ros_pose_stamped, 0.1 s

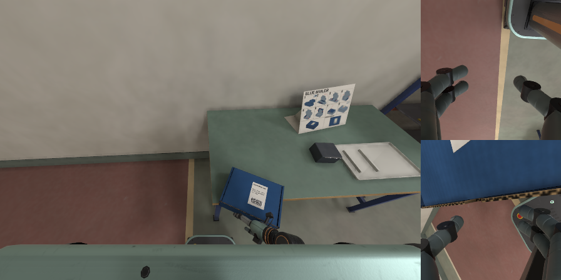R 232 -148 853, 41 43 -80, -44 -68 -59, 72, tips 0 -45 146, 12 44 146, -12 44 147. L -145 288 701, -24 0 -97, 0 -100 0, 60, tips 0 39 145, 12 -38 147, -12 -38 147. Base. Head 0 52. Camera 123 1 1596, 62 0 -78, 0 -100 0
right_pose: {position: {x: 0.2320, y: -0.1483, z: 0.8531}, orientation: {x: -0.905, y: 0.286, z: -0.138, w: 0.282}}
right_gripper: {position: 0.0718}
right_thumb: {thumb_x: 0.0000, thumb_y: -0.0452, thumb_z: 0.1457}
right_index: {index_x: 0.0115, index_y: 0.0436, index_z: 0.1464}
right_middle: {middle_x: -0.0115, middle_y: 0.0440, middle_z: 0.1471}
left_pose: {position: {x: -0.1454, y: 0.2876, z: 0.7012}, orientation: {x: 0.993, y: 0.000, z: -0.121, w: 0.000}}
left_gripper: {position: 0.0596}
left_thumb: {thumb_x: 0.0000, thumb_y: 0.0389, thumb_z: 0.1453}
left_index: {index_x: 0.0115, index_y: -0.0377, index_z: 0.1468}
left_middle: {middle_x: -0.0115, middle_y: -0.0380, middle_z: 0.1470}
base: {forward: 0.0000, left: 0.0000, turn_left: 0.000}
head: {pan: 0.000, tilt: 0.900}

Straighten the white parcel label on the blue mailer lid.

right_pose: {position: {x: 0.2380, y: -0.1502, z: 0.8519}, orientation: {x: -0.905, y: 0.287, z: -0.137, w: 0.281}}
right_gripper: {position: 0.0721}
right_thumb: {thumb_x: 0.0000, thumb_y: -0.0455, thumb_z: 0.1457}
right_index: {index_x: 0.0115, index_y: 0.0437, index_z: 0.1464}
right_middle: {middle_x: -0.0115, middle_y: 0.0443, middle_z: 0.1471}
left_pose: {position: {x: -0.1453, y: 0.2875, z: 0.7013}, orientation: {x: 0.993, y: 0.000, z: -0.121, w: 0.000}}
left_thumb: {thumb_x: 0.0000, thumb_y: 0.0393, thumb_z: 0.1456}
left_index: {index_x: 0.0115, index_y: -0.0379, index_z: 0.1468}
left_middle: {middle_x: -0.0115, middle_y: -0.0383, middle_z: 0.1470}
head: {pan: -0.002, tilt: 0.899}
